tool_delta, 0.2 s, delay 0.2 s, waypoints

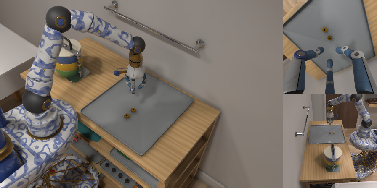R 18 938 961, 0 100 0, 18 0 98, 37, tips 0 -27 146, 23 14 147, -23 13 146. Base. Camera 1121, 4 71 70, 100 -5 0

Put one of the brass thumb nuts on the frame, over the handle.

R501498560500500496501t500500500i500500500m500500500 B500500500
